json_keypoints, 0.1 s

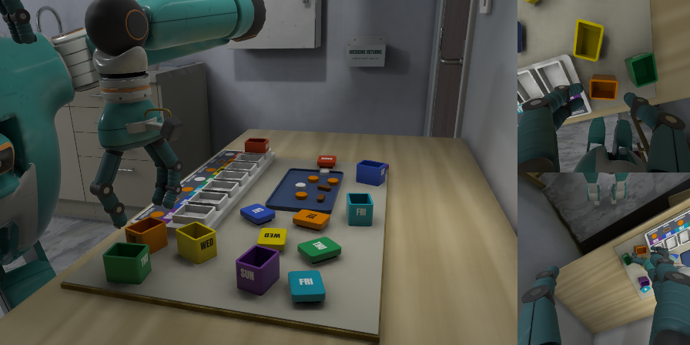R 370 -36 307, 0 0 -100, 0 100 0, 126, tips 0 -75 146, 12 74 147, -12 74 147. L 430 127 75, 0 1 -100, 13 -99 -1, 58, tips 0 38 145, 12 -37 146, -12 -37 146. Base. Camera 923 -162 310, -65 69 -33, 73 68 -3
{"right": {"points": [370.4, -36.0, 427.3, 370.4, -109.0, 307.2, 370.6, 37.1, 307.3], "thumb": [0.0, -74.9, 145.6], "index": [11.5, 73.6, 146.7], "middle": [-11.5, 73.6, 146.7]}, "left": {"points": [429.2, 126.3, 194.9, 434.8, 88.6, 74.7, 424.8, 165.5, 75.1], "thumb": [0.0, 37.9, 145.3], "index": [11.5, -36.8, 146.3], "middle": [-11.5, -36.7, 146.3]}, "base": [0.0, 0.0, 0.000]}

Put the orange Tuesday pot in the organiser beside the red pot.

{"right": {"points": [370.4, -36.1, 427.3, 370.3, -109.0, 307.2, 370.6, 37.1, 307.3]}, "left": {"points": [428.9, 126.9, 190.6, 434.4, 88.9, 70.5, 424.7, 165.8, 70.7], "thumb": [0.0, 38.1, 145.3], "index": [11.5, -37.1, 146.4], "middle": [-11.5, -37.1, 146.3]}, "base": [0.1, 0.0, 0.000]}
